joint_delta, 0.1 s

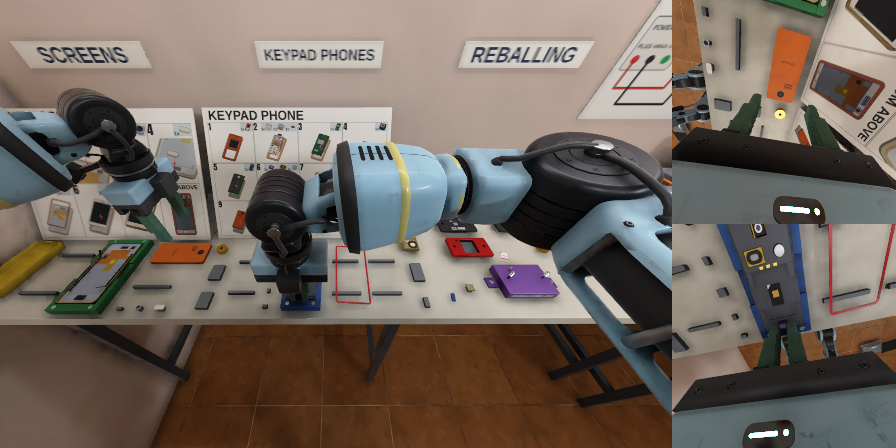R joints 126 3 -97 96 -84 83 -88, 421 68 891, 0 0 -100, 0 -100 0, 11. L joints 127 55 -89 93 -86 96 -51, 546 337 951, 1 -1 -100, 100 0 1, 61. Torso joints 368. Base. Head 0 44. Camera 210 0 1274, 72 0 -70, 0 -100 0

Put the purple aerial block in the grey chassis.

R497501498500497498500497 L500500500499500500500500 B500500500 E500500
